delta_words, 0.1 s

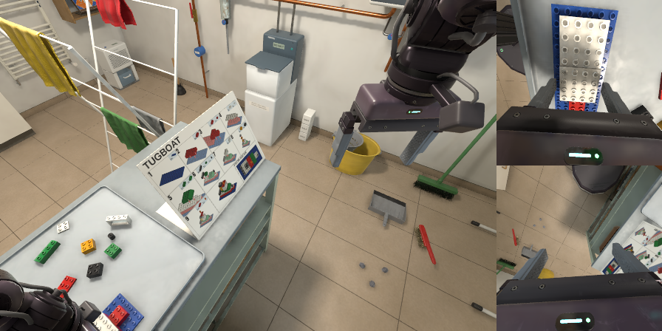R 204 276 263, 0 100 0, -100 0 -4, 110. L -347 652 63, 0 100 0, -83 0 56, 76. Base. Camera 700, 0 75 66, 100 0 0

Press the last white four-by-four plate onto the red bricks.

R right 0 tipaway 0 L up 6 B500500500
